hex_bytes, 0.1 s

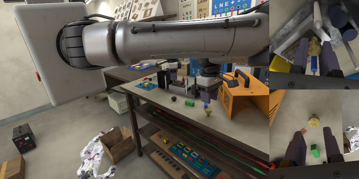R 267 304 543, 0 100 0, -88 0 -48, 32. L 205 307 879, 0 100 0, 26 0 96, 22. Base. Camera 395, -6 37 93, 99 16 0

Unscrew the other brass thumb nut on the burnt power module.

800800800800800800A87800800800802801544FFA800800800
